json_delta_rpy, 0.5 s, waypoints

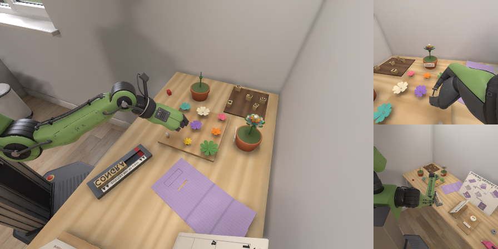R 699 -278 103, 43 33 -84, 59 -81 -2, 11, tips 14 29 124, 15 66 125, 7 44 64, -10 42 57. Base. Camera 542 -686 565, 28 61 -74, 91 -42 -1

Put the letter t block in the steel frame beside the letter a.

{"arm": {"position": {"x": -177.1, "y": -32.8, "z": -36.2}, "rotation": {"roll": 2.2, "pitch": 4.1, "yaw": -13.3}, "grip": 0.00, "thumb": {"thumb_x": 0.2, "thumb_y": 6.5, "thumb_z": -1.4}, "index": {"index_x": 1.6, "index_y": -7.4, "index_z": -2.2}, "middle": {"middle_x": 0.0, "middle_y": 0.1, "middle_z": 0.0}, "ring": {"ring_x": 0.0, "ring_y": -0.4, "ring_z": 0.3}}}
